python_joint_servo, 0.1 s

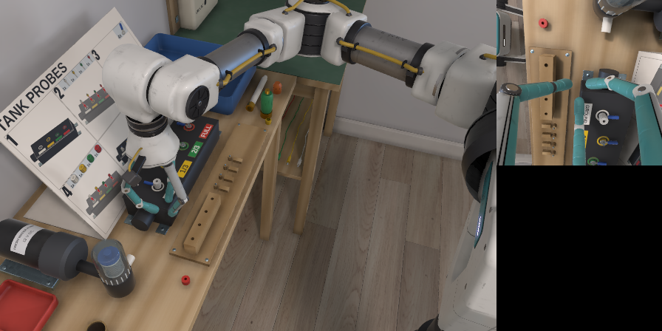R joints 92 22 -80 108 88 -100 101, 556 20 94, 1 0 -100, 96 -28 1, 23, tips 0 -18 199, 16 9 199, -16 9 199. Torso joints 264. Base. Camera 204 397 741, 29 -61 -73, -90 -44 1
arm.servo_j([1.608, 0.387, -1.394, 1.883, 1.534, -1.738, 1.771])
arm.gripper.move(0.023)
arm.move_thumb(0.000, -0.018, 0.199)
arm.move_index(0.016, 0.009, 0.199)
arm.move_middle(-0.016, 0.009, 0.199)
torso.move(0.264)
base.move(0.000, 0.000, 0.000)

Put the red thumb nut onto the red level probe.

arm.servo_j([1.604, 0.319, -1.423, 1.956, 1.540, -1.719, 1.486])
arm.move_index(0.016, 0.008, 0.199)
arm.move_middle(-0.016, 0.010, 0.199)
